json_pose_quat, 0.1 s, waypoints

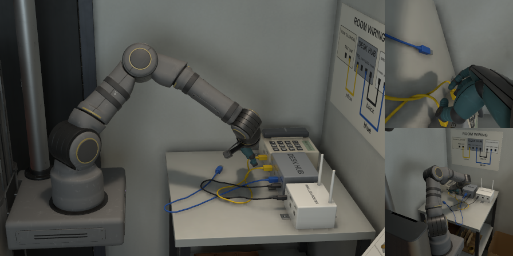R 541 149 52, 41 10 -91, -15 99 4, 12, tips 14 22 90, 14 57 92, 5 36 62. Base. Camera 220 -1265 767, 9 92 -39, 100 -9 2
{"arm": {"position": [0.541, 0.149, 0.052], "rotation": [0.213, -0.071, 0.974, 0.036], "gripper": 0.012, "thumb": [0.014, 0.022, 0.090], "index": [0.014, 0.057, 0.092], "middle": [0.005, 0.036, 0.062]}, "base": [0.000, 0.000, 0.000]}

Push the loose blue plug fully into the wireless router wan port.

{"arm": {"position": [0.509, 0.160, 0.052], "rotation": [0.204, -0.254, 0.943, 0.068], "thumb": [0.014, 0.022, 0.091], "middle": [0.005, 0.036, 0.063]}}
